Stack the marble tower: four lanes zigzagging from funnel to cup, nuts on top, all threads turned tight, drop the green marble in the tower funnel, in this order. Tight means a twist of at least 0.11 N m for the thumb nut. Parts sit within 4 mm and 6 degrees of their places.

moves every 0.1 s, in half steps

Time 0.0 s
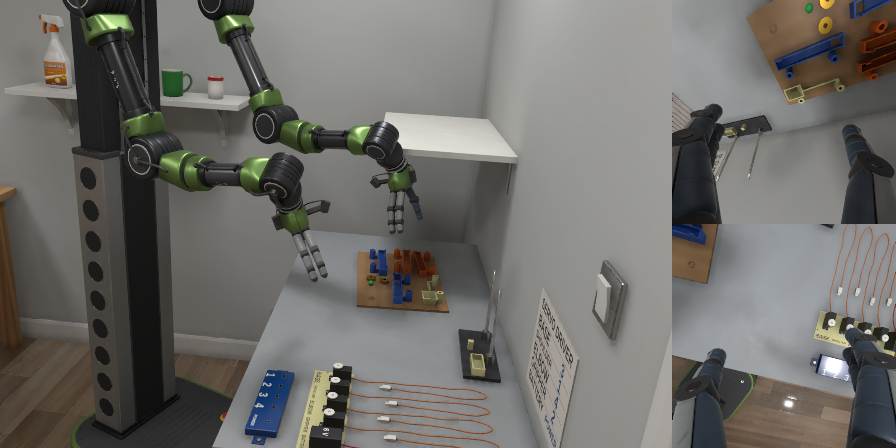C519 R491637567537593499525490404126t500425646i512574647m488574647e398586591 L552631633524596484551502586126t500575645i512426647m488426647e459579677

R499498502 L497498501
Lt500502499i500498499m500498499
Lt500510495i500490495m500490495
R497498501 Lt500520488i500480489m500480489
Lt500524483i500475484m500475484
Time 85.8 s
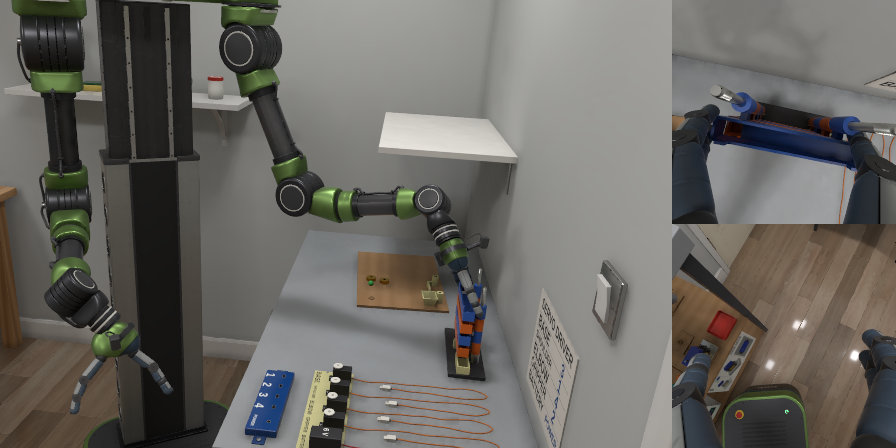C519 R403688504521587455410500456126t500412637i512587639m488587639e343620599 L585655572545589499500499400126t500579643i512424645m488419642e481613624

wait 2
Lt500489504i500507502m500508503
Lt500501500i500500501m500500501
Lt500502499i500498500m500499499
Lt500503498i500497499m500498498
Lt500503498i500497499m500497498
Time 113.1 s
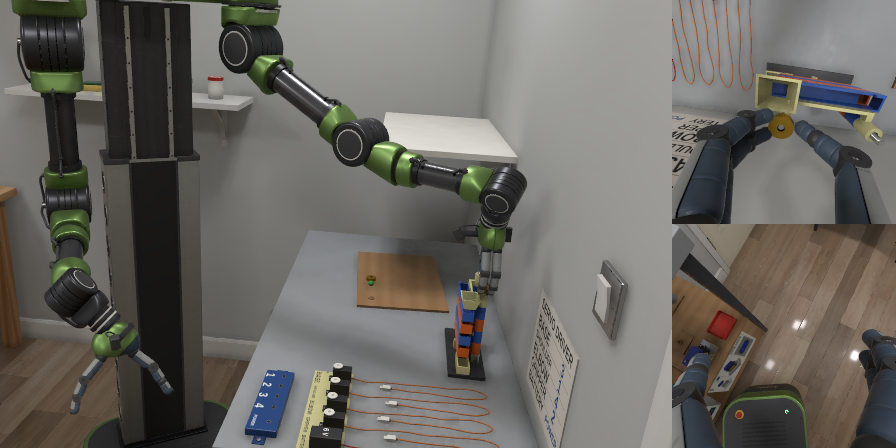C519 R403689504521587455410500456126t500412637i512587639m488587639e343620600 L588640556500600492509508599021t500519646i512481647m488481647e515571592

L496498502500512500500t500496498i500502499m500503499
L498500503500544500500t500491495i500506496m500507496
L499500502500580500500t500484491i500512493m500512493
L500498500500606500500i500513494m500513494
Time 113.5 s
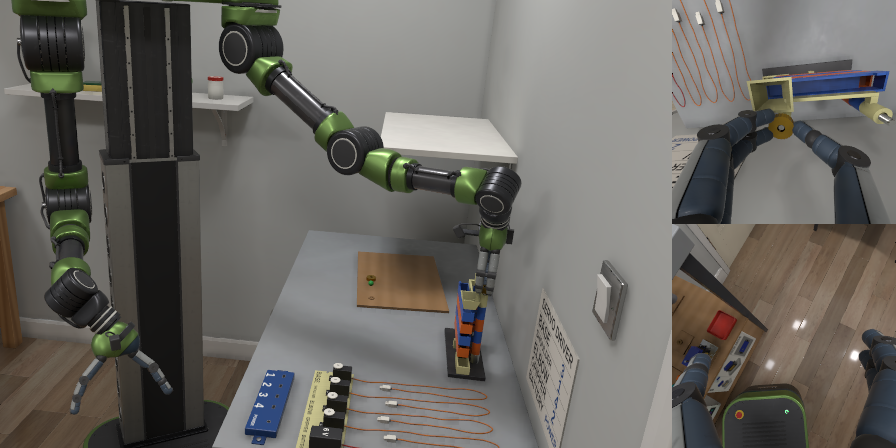C519 R403689504521587455410500456126t500412637i512587639m488587639e343620600 L588640556496600492539509592019t500517644i512482646m488482646e512576593

L500496500500616500500t500483493i500515495m500515495
L498496499499618497500
L498496499499618497500
L498496499499618497500
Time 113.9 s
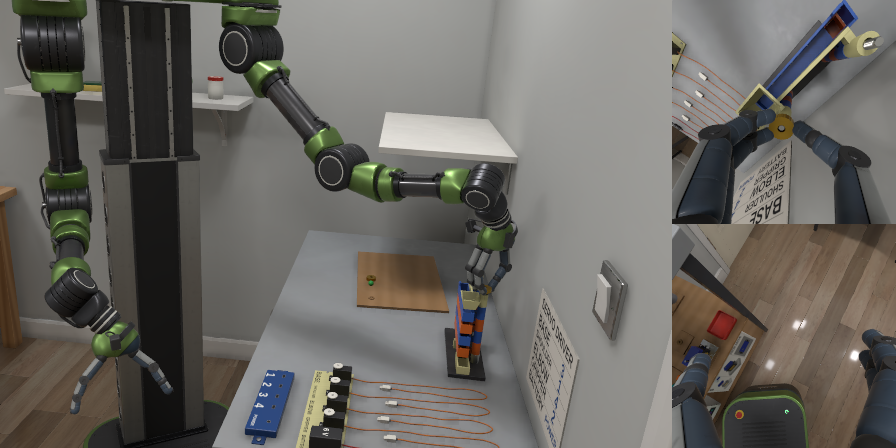C519 R403688504521587455410500456126t500412637i512587639m488587639e343620600 L588640556492600496590509543018t500518644i512483646m488482646e506588598

L498496499498618499500
L497496498498618499500
L497496498498612499500
L497496498498578499500
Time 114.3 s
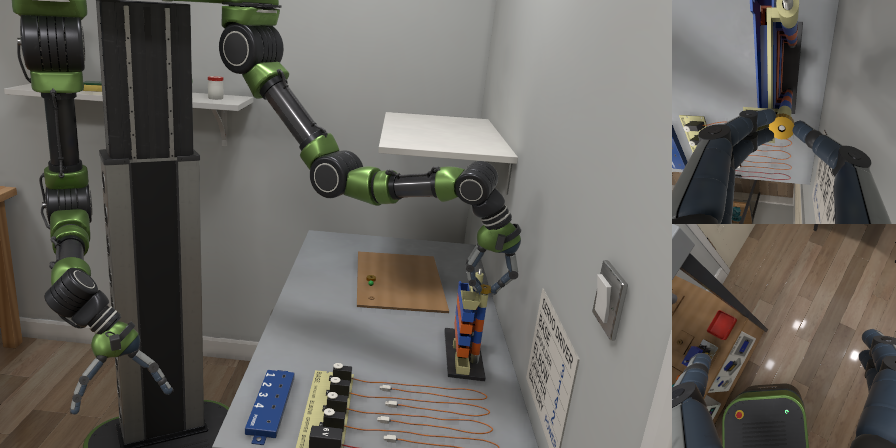C519 R403688504521587455410500456126t500412637i512587639m488587639e343620600 L588640555492600502597509476018t500518644i512483646m488483646e503593603

L497496501
L497496501498512499500
hold
hold
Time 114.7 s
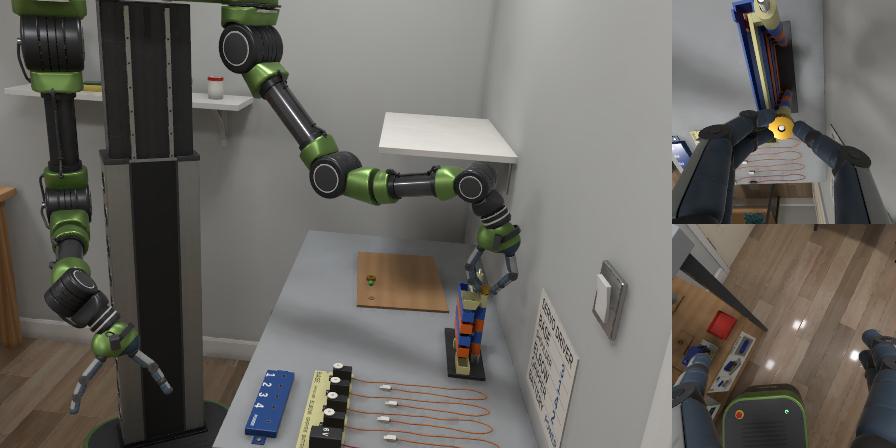C519 R403689504521587455410500456126t500412637i512587639m488587639e343620600 L588640555492600503594508466018t500518644i512483646m488483646e502594604

L496496502500496500500t500487495i500510496m500511496
L496496502500492500500t500496499i500504499m500504499
L496496502500486500500t500501500i500499500m500499500
L496496502500478500500t500502500i500498500m500498500
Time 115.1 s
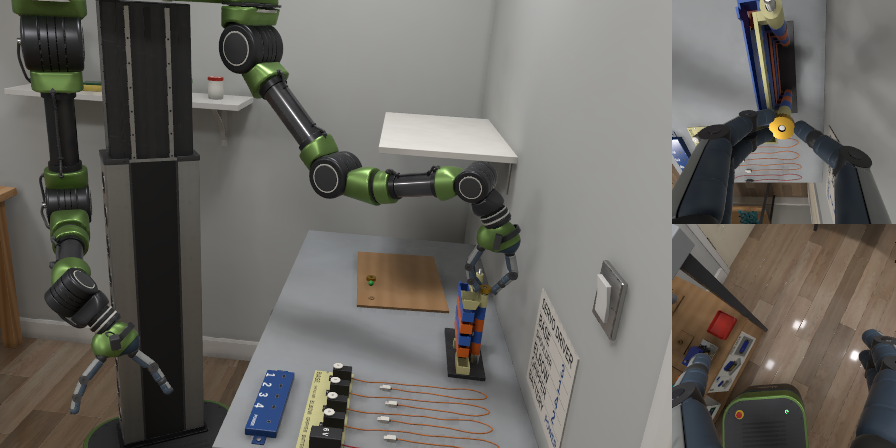C519 R403688504521587455410500456126t500412637i512587639m488587639e343620600 L588640555492600502596508472021t500520645i512482646m488481647e502594604

L498498503500448500500t500503500i500496500m500497500
L497498505500418500500m500497500
L497498505500396500500t500502500
L498496503500388500500i500498500m500498500
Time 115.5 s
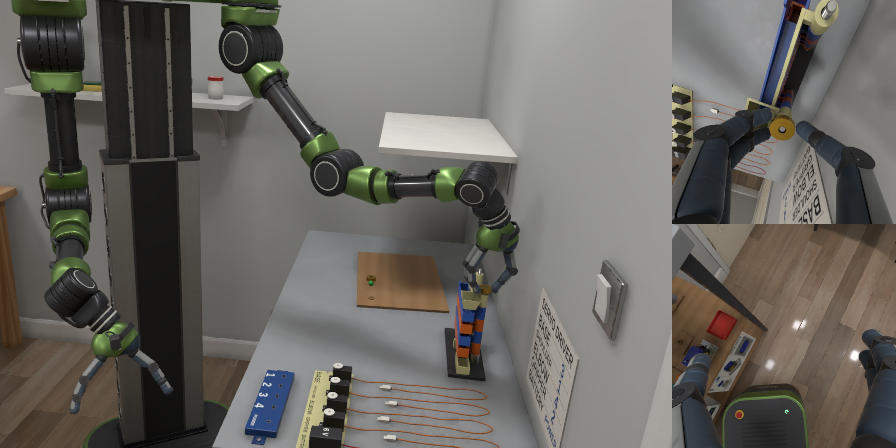C519 R403688504521587455410500456126t500412637i512587639m488587639e343620600 L588640556491600498599509512027t500522645i512479646m488478647e503592602

L496496502501386498500t500502500
L496496502501386498500m500499500
L495496504501386498500i500499500m500499500
L495496504502386501500
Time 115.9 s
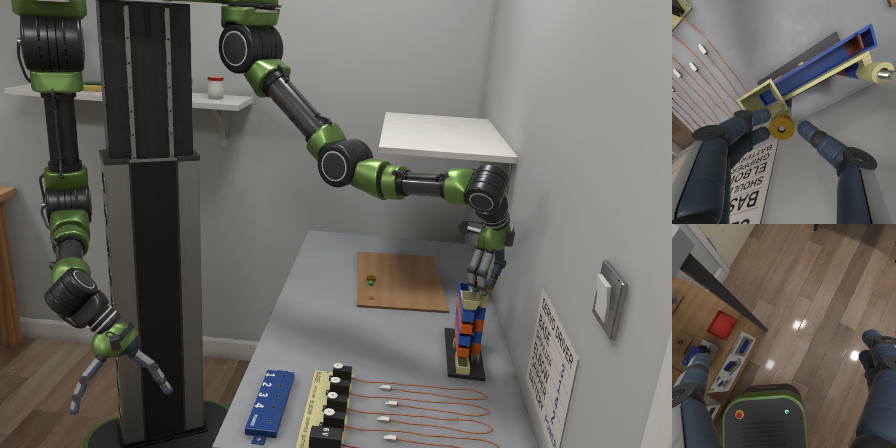C519 R403689504521587455410500456126t500412637i512587639m488587639e343620600 L588640556495600493561509578030t500524645i512477646m488477647e507585596

L495496504502386501500t500501500
L495496504502392501500
L495496504503426499500
L495496504500462500500
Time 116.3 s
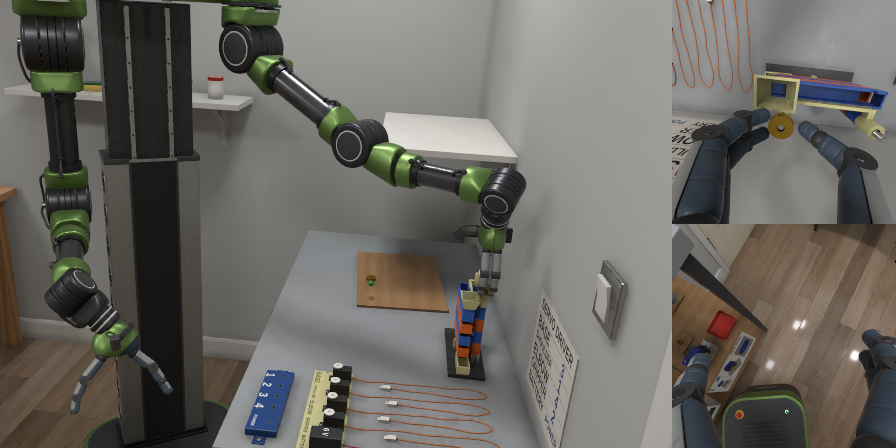C519 R403689504521587455410500456126t500412637i512587639m488587639e343620600 L588640556499600492509508599031t500525645i512477646m488477647e515572592

L495496504500488500500
hold
L496496502
hold
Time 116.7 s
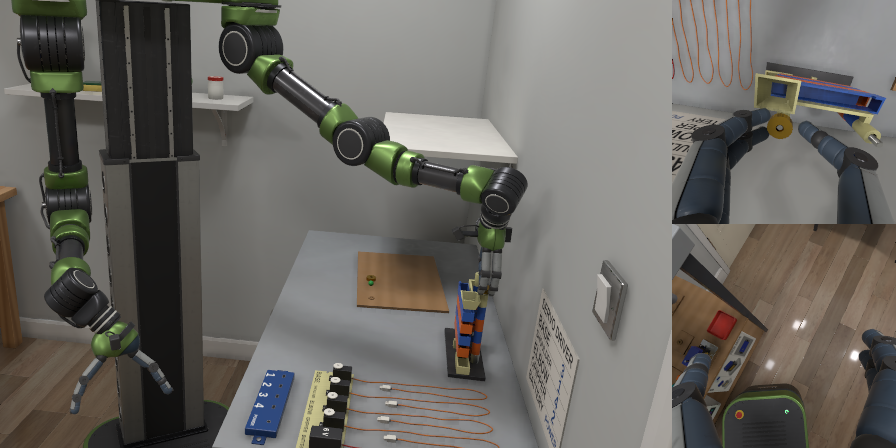C519 R403688504521587455410500456126t500412637i512587639m488587639e343620600 L587640557500600492506508599031t500525645i512477646m488477647e515571592

Lt500497500i500504500m500504500
L496498499500504500500t500489500i500511500m500512500
L497496498500506500500i500511500m500512500
L496496499500506500500t500497500i500501500m500501499
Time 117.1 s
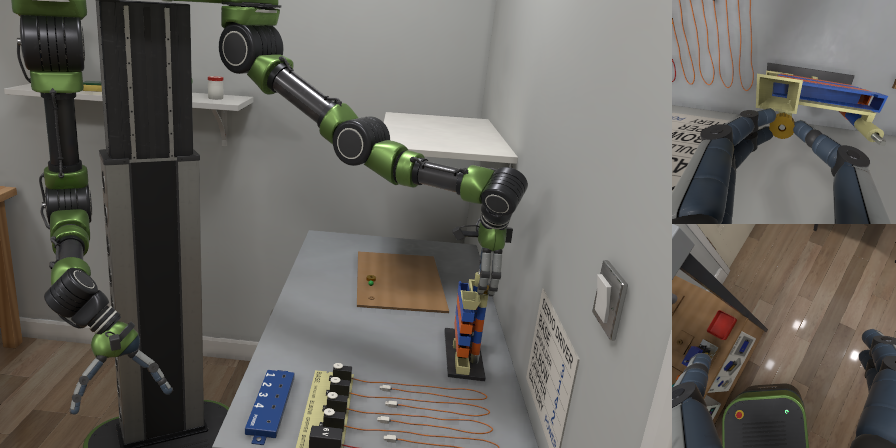C519 R403689504521587455410500456126t500412637i512587639m488587639e343620600 L588640556499600492509508599019t500519646i512483647m488482648e515570591

L496498502500512500500t500498498i500501498m500503497
L499498502500544500500t500490494i500506496m500508495
L500498500498580499500t500484492i500512494m500514494
L500496500499606497500
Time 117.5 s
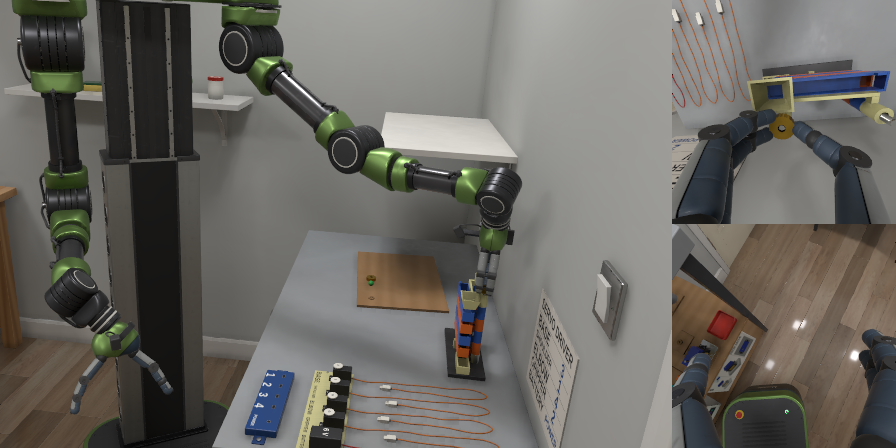C519 R403688504521587455410500456126t500412637i512587639m488587639e343620600 L588640556496600492539509592018t500517644i512483645m488482646e513576593

L500494500499616497500t500485494i500512496m500514495
L500494500501618498500
L498494499501618498500
L498496499499618497500
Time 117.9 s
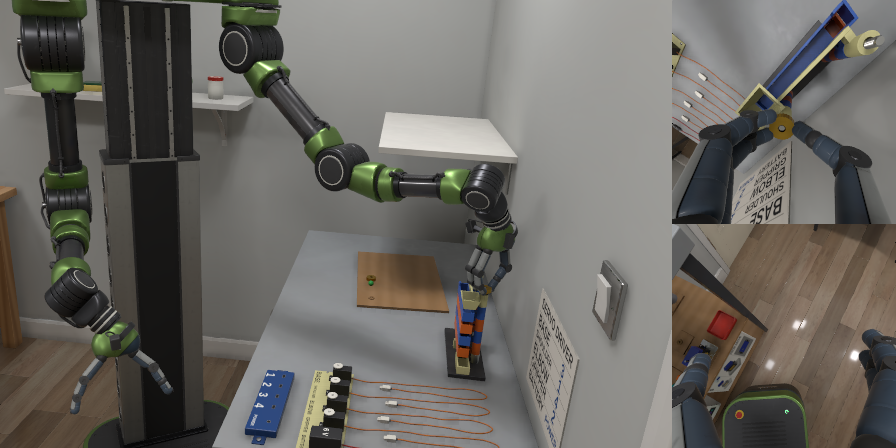C519 R403688504521587455410500456126t500412637i512587639m488587639e343620600 L588640556492600497590509543017t500517644i512484645m488482646e506588598

L498496499498618499500
L497496498498618499500
L497494498498610499500
L497494498499576497500
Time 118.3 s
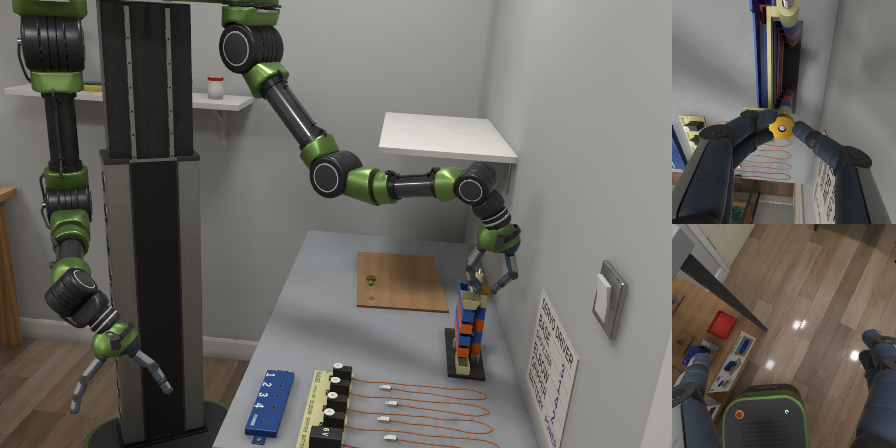C519 R403688504521587455410500456126t500412637i512587639m488587639e343620600 L588640555492600502597509476017t500517644i512484645m488482646e503594603

L498494499499538497500
hold
hold
hold
L497496501499496502500t500489496i500509497m500511497
